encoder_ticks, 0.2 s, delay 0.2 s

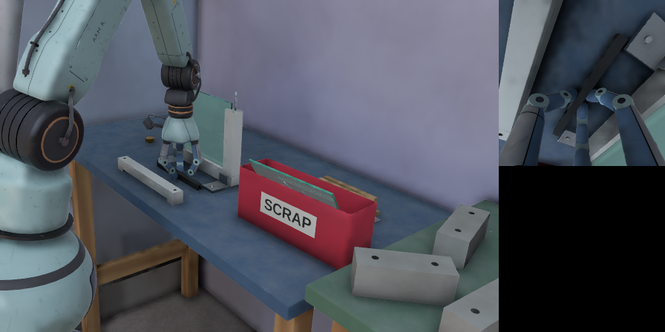R joints -37 19 121 -13 31 34, 302 245 14, 0 0 -100, 97 25 0, 14, tips 0 -16 146, 12 8 145, -12 8 145. Torso joints 146. Base. Camera -85 -907 512, 42 83 -36, 90 -43 5
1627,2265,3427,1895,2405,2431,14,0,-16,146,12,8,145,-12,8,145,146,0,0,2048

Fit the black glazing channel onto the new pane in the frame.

1622,2229,3421,1908,2445,2421,0,0,-9,143,5,3,141,-5,3,141,146,0,0,2048
